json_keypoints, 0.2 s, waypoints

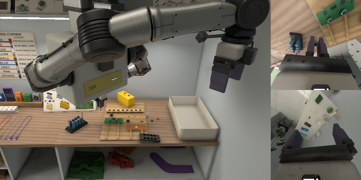R 579 31 723, 0 0 -100, 0 100 0, 94. L -291 238 159, 0 0 -100, 100 8 0, 12. Base. Camera 735 -486 944, -60 64 -47, 72 69 2
{"right": {"points": [578.7, 31.2, 842.9, 578.7, -25.7, 722.9, 578.8, 88.3, 723.0]}, "left": {"points": [-291.7, 238.0, 278.8, -275.1, 239.6, 158.9, -307.1, 237.0, 158.7]}, "base": [0.0, 0.0, 0.000]}

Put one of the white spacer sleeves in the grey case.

{"right": {"points": [579.0, 31.3, 842.9, 578.9, -25.6, 722.8, 579.0, 88.4, 722.9]}, "left": {"points": [-329.3, 201.0, 286.8, -319.5, 201.3, 166.8, -339.7, 200.9, 166.8]}, "base": [0.3, 0.1, 0.000]}
